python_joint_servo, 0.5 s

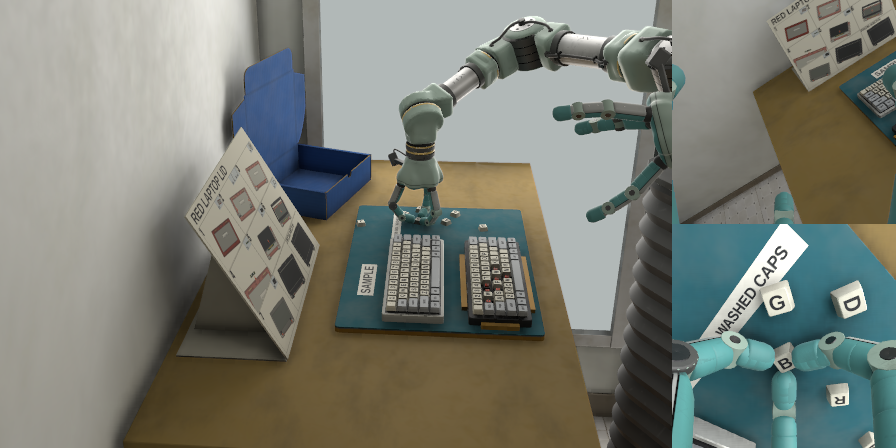R joints 59 85 -82 93 -116 80 7, 354 -570 15, 0 1 -100, -93 37 1, 14, tips 0 -16 133, 13 7 133, -13 7 133. L joints 95 47 -71 138 -147 71 -46, 483 41 402, 68 -63 -37, -67 -74 5, 142, tips 0 82 147, 71 -41 147, -71 -41 147. Torso joints 386. Camera 1205 839 802, -38 -82 -43, -90 43 -2
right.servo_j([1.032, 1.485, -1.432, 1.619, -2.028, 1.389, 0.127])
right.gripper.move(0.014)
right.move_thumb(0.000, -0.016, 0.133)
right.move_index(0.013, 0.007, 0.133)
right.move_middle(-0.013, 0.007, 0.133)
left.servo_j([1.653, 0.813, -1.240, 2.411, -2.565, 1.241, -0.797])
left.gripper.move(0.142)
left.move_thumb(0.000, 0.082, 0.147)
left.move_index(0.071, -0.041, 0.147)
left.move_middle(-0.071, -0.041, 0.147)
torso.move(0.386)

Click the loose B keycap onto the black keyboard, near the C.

right.servo_j([1.065, 1.549, -1.392, 1.968, -2.262, 1.451, 0.381])
right.gripper.move(0.000)
right.move_thumb(0.000, -0.011, 0.130)
right.move_index(0.006, 0.003, 0.128)
right.move_middle(-0.006, 0.003, 0.128)
left.servo_j([1.653, 0.814, -1.239, 2.412, -2.564, 1.240, -0.797])
